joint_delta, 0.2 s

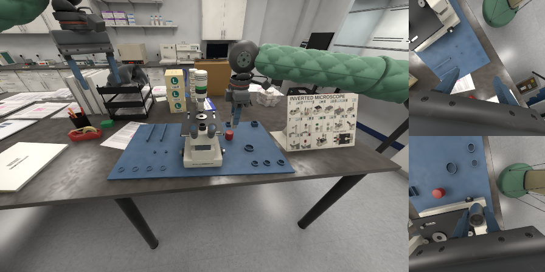R joints 106 46 -87 122 106 -96 -14, 611 -131 1150, 0 -1 -100, -100 -3 0, 31. L joints 118 61 -84 119 118 -109 110, 579 294 1302, 0 0 -100, -73 69 0, 76. Torso joints 642. Base. Head -1 36. Camera 149 -1 1416, 80 -2 -60, -3 -100 0

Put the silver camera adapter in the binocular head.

R516441510472521497534469 L500500500501500500500500 B500500500
